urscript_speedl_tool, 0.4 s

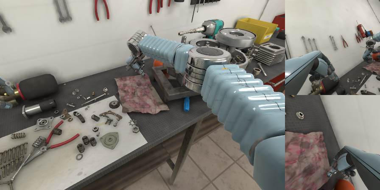R -11 427 666, 54 84 4, -53 31 79, 5, tips 17 68 129, 16 109 127, 6 70 82, -9 63 72, -20 60 62. L -361 261 285, 28 83 48, 11 47 -88, 3, tips 17 -69 129, 16 -108 127, 7 -69 82, -10 -63 72, -20 -60 62. Head -19 41. Camera 1357, 0 66 75, 100 0 0

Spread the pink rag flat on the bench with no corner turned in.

speedl(in_tool([0.012, -0.029, 0.026, 0.01, 0.00, -0.01]), a=5) # right
rq_move(250) # right
set_thumb([0.000, 0.000, 0.000]) # right
set_index([0.000, 0.000, 0.000]) # right
set_middle([0.000, 0.000, 0.000]) # right
set_ring([0.000, 0.000, 0.000]) # right
set_little([0.000, 0.000, 0.000]) # right
speedl(in_tool([0.000, 0.000, 0.000, 0.00, 0.00, 0.00]), a=5) # left
rq_move(249) # left
set_thumb([0.000, 0.000, 0.000]) # left
set_index([0.000, 0.000, 0.000]) # left
set_middle([0.000, 0.000, 0.000]) # left
set_ring([0.000, 0.000, 0.000]) # left
set_little([0.000, 0.000, 0.000]) # left
set_head([0.00, 0.00])
